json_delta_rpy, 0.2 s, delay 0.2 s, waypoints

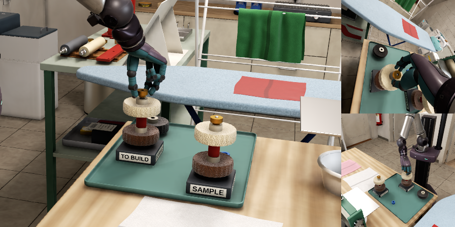R 507 31 181, -2 -1 -100, 72 69 -2, 33, tips 15 22 125, 24 70 125, 6 70 125, -10 40 66, -22 39 59. Camera 435 -1295 587, 10 94 -33, 99 -9 5

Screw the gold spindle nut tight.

{"arm": {"position": {"x": 2.0, "y": -1.7, "z": 1.7}, "rotation": {"roll": 0.8, "pitch": -0.9, "yaw": 47.9}, "grip": 0.21, "thumb": {"thumb_x": 0.0, "thumb_y": 7.0, "thumb_z": 0.0}, "index": {"index_x": 0.0, "index_y": -4.0, "index_z": 0.0}, "middle": {"middle_x": 0.0, "middle_y": -6.1, "middle_z": 0.0}, "ring": {"ring_x": 0.0, "ring_y": 0.2, "ring_z": 0.0}, "little": {"little_x": 0.2, "little_y": 0.0, "little_z": 0.0}}}
